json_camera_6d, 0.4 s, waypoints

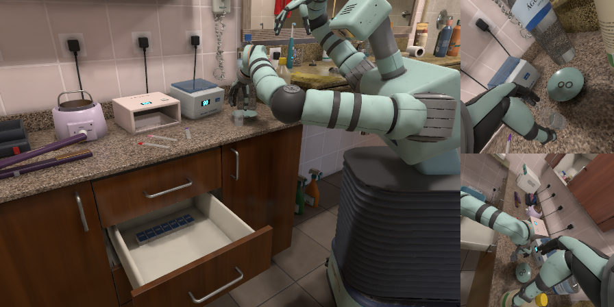R 202 -391 935, 1 91 41, -100 -3 9, 81, tips 13 -10 103, 18 89 104, 3 90 105. L 34 -176 1067, 1 91 41, 57 34 -75, 58, tips 12 -4 105, 18 -75 106, 4 -75 105. Camera 673, -1 -91 -41
{"right": {"position": [0.202, -0.391, 0.935], "rotation": [-0.095, 0.408, -0.908, -0.995, -0.032, 0.090], "gripper": 0.081, "thumb": [0.013, -0.010, 0.103], "index": [0.018, 0.089, 0.104], "middle": [0.003, 0.090, 0.105]}, "left": {"position": [0.034, -0.176, 1.067], "rotation": [0.823, -0.239, 0.515, 0.568, 0.336, -0.751], "gripper": 0.058, "thumb": [0.012, -0.004, 0.105], "index": [0.018, -0.075, 0.106], "middle": [0.004, -0.075, 0.105]}}

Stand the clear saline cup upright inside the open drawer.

{"right": {"position": [0.202, -0.391, 0.934], "rotation": [-0.095, 0.409, -0.908, -0.995, -0.033, 0.089], "gripper": 0.081, "thumb": [0.013, -0.010, 0.103], "index": [0.018, 0.089, 0.104], "middle": [0.003, 0.090, 0.105]}, "left": {"position": [0.033, -0.146, 1.081], "rotation": [0.823, -0.239, 0.516, 0.568, 0.337, -0.751], "gripper": 0.058, "thumb": [0.012, -0.005, 0.104], "index": [0.018, -0.074, 0.106], "middle": [0.004, -0.075, 0.105]}}
